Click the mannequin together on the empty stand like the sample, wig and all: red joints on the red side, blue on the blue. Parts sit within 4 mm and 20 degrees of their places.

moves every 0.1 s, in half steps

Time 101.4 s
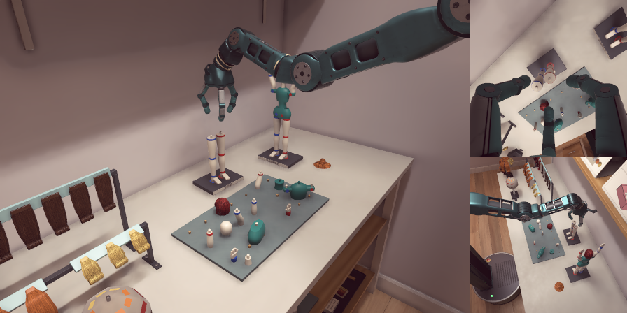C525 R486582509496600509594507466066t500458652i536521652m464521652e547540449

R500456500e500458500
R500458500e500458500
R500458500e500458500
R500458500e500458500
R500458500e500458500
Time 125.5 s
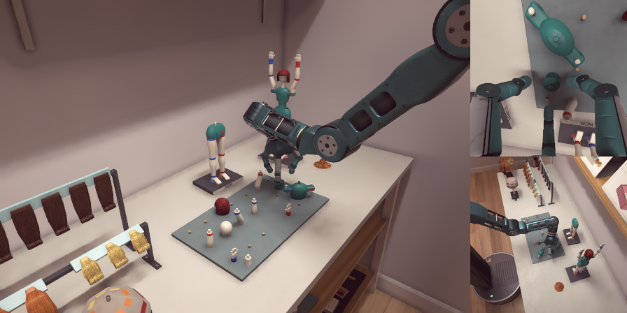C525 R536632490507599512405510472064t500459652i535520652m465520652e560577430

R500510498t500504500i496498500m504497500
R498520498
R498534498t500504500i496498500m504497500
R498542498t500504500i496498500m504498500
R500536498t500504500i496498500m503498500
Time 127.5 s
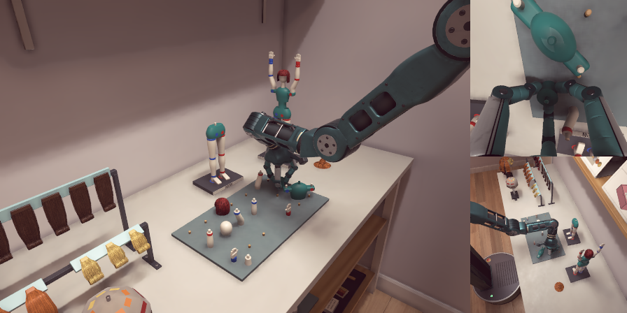C525 R535639490507599512405510472024t500479651i517510651m483510651e560577430

R490444504500496500500
R474434508498486500500
R460428512496478498500
R448424516496472498500
R442424518496468498500
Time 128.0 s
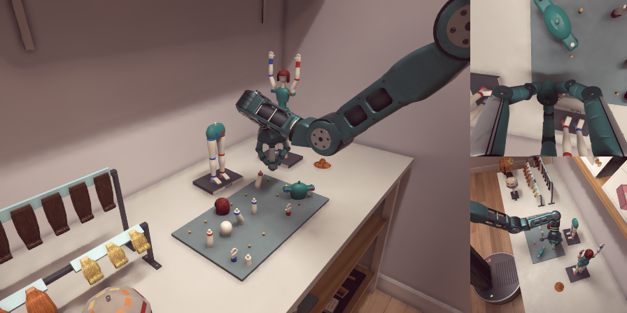C525 R528622492506599511410510459024t500479651i517510651m483510651e555573432

R438424518496464500500
R436424518498462500500
R436426518498462500500
R436428518498462500500
R436428516498462500500
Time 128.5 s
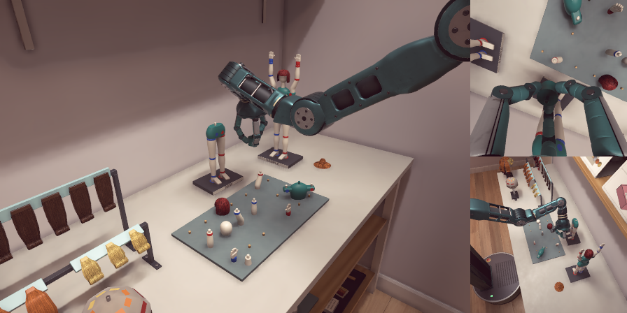C525 R511602497503599510428509431024t500479651i517510651m483510651e545561437

R438430516498462502500
R438432514498460502500
R438436516500460502500
R438444516502462502500
R438452516502462504500
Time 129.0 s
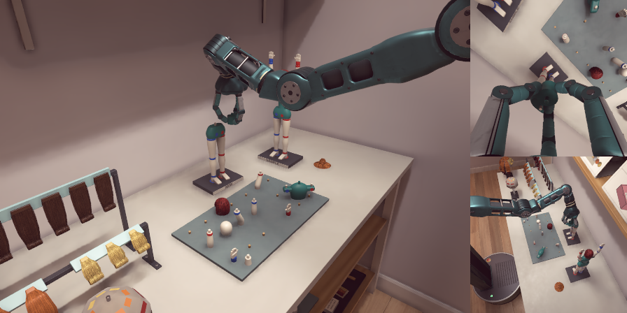C525 R495585502499600509457508410024t500479651i517510651m483510651e537546440

R442464516502464504500
R450474514502468504500
R462490510504476504500
R474506506504484504500
R486522504
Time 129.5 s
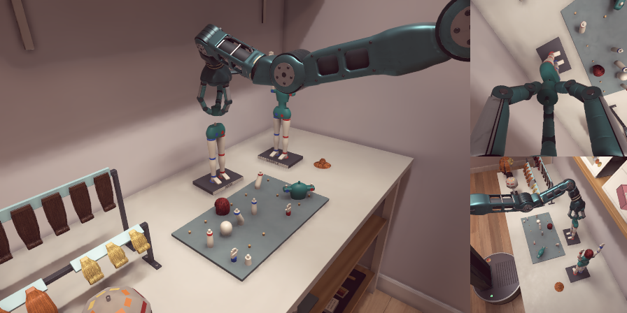C525 R484580505494599510479509403024t500479651i517510651m483510651e534538441

R496526502500498502500
R500520502
hold
R502500500
hold
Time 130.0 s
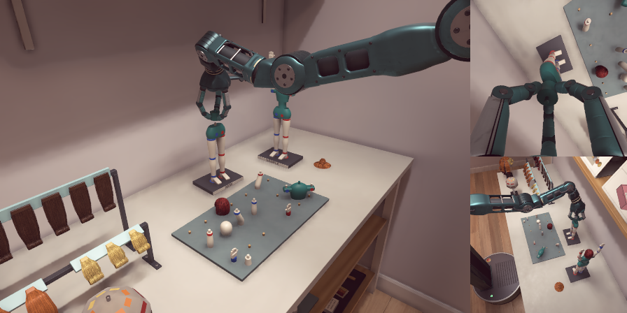C525 R483584505493599510481509402024t500479651i517510651m483510651e534539441

hold
R500506500500500496500
R500512500502500494500
R498512500
R498510500
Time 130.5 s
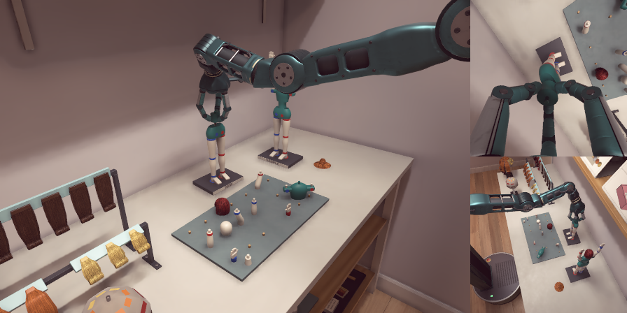C525 R483586505495599511482510402024t500479651i517510651m483510651e533538441

R500508500
R500508500
R500508500
R500506500
R500504500
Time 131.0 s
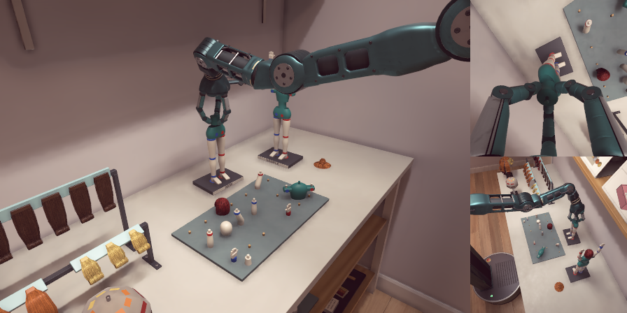C525 R482588505495599511482510402024t500479651i517510651m483510651e533538441

hold
hold
hold
R500508500
R500516500
R502518500
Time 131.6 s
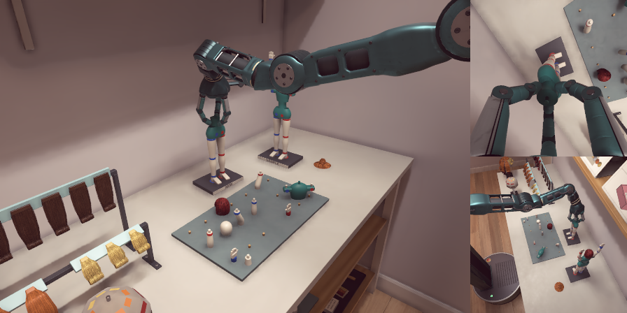C525 R482589505495599511482510402024t500479651i517510651m483510651e533538441

R502520498
hold
R500520500
hold
hold
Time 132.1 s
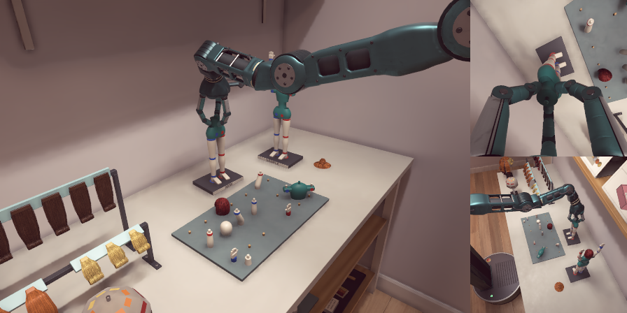C525 R482590505495599512482511402024t500479651i517510651m483510651e533538441

R502506500
R502496500
R500494500
hold
hold
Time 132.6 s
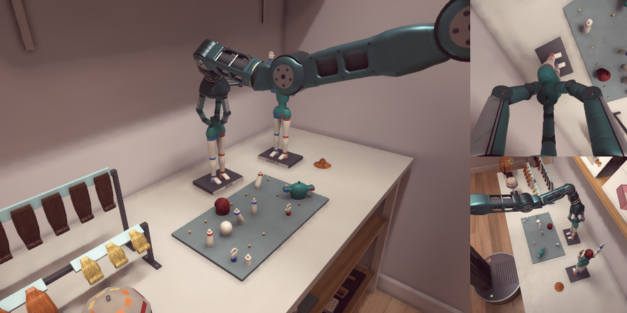C525 R482589505496599511482510402024t500479651i517510651m483510651e534539441

Rt500516493i480489489m519489489
Rt500505498i493496497m507496497
Rt500499500i501500500m499500500
Rt500499500
Rt500499500i501501500m499501500
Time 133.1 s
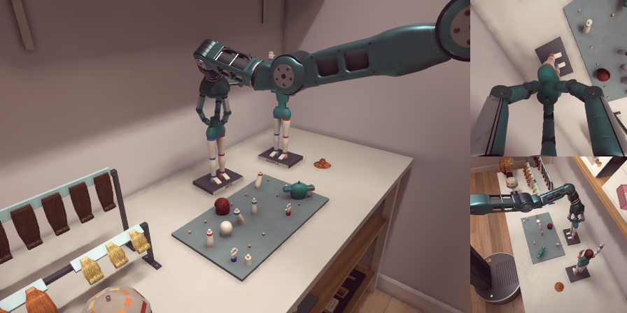C525 R482589505495599511482510402029t500476652i519511652m481511652e534539441

Rt500498499i501501499m499501499
Rt500494500i505503500m494503500
Rt500487500i511506500m488507500
Rt500486501i513508501m487508501
Rt500491501
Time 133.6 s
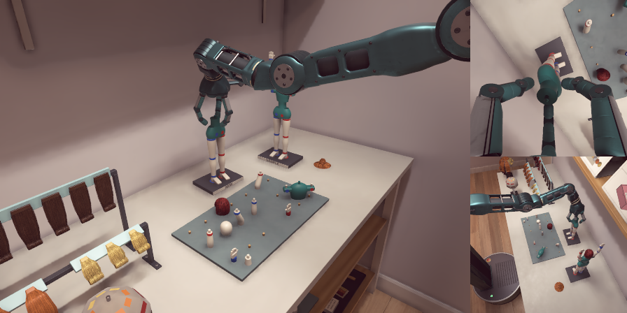C525 R482589505495599511482510402055t500463652i530517652m469518652e534539441

hold
Rt500499500
R500498500
R500486500
R500472500
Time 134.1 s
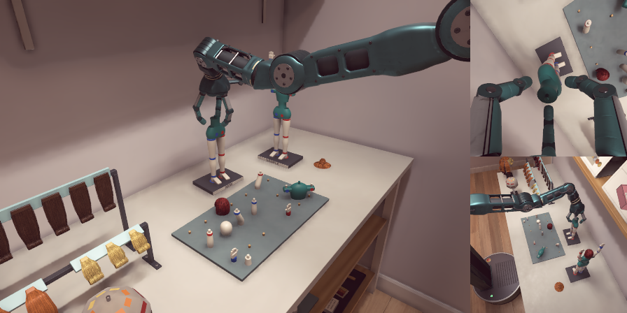C525 R482587505495599511482510402061t500461652i534519652m467519652e533538441

R500458500
R502452498
R514464484496504496500
R530484468494510490500
R548510456494516486500
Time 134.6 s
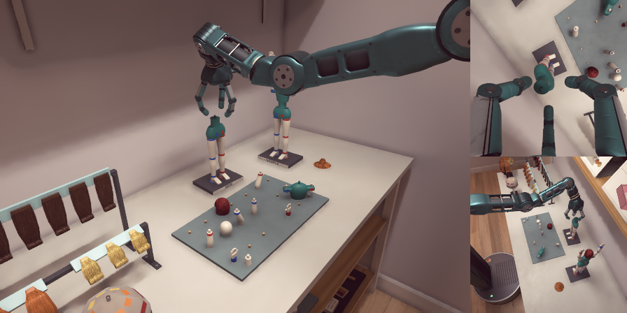C525 R487579501500600509477508403061t500461652i534519652m467519652e533539440

R560528454496520484500
R570548456498524484500
R576558463502526484500
R580568469504528486500
R584570473508528488500
